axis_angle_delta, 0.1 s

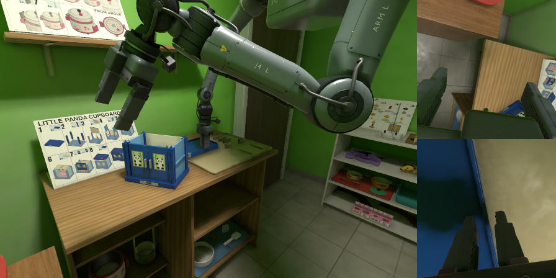R 200 -537 62, 0 0 -100, -51 86 0, 24. L 524 127 410, 49 -11 -86, 47 -80 37, 94. Base. Camera 424 587 500, -20 -92 -33, -98 21 2

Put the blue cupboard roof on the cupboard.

right position: -0.1 0.0 -1.5; rotation: -1.00 -0.08 0.06 0.1
left position: 0.0 0.0 0.0
base: 0.0 0.0 0.0
